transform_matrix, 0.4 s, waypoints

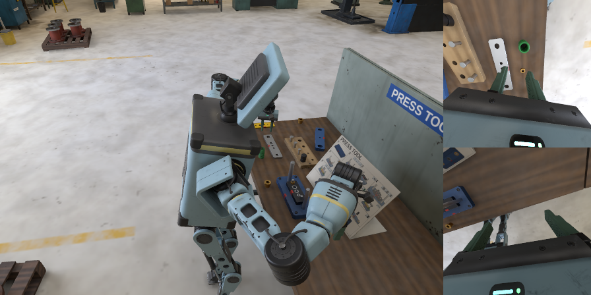R 345 -350 315, 0 1 -100, 0 -100 -1, 110. L 288 426 186, 0 0 -100, -97 26 0, 39. Base. Camera -54 -941 1087, 5 80 -60, 100 -6 0
right matrix: 1.000 0.000 0.004 0.345 0.000 -1.000 0.006 -0.350 0.004 -0.006 -1.000 0.315; gripper: 0.110
left matrix: -0.256 -0.967 0.005 0.288 -0.967 0.256 -0.002 0.426 0.000 -0.005 -1.000 0.186; gripper: 0.039
base: 0.000 0.000 0.000

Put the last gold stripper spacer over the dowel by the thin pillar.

right matrix: 1.000 0.000 0.003 0.345 0.000 -1.000 0.005 -0.350 0.003 -0.005 -1.000 0.315
left matrix: -0.398 -0.917 -0.002 0.266 -0.917 0.398 -0.001 0.499 0.001 0.002 -1.000 0.131
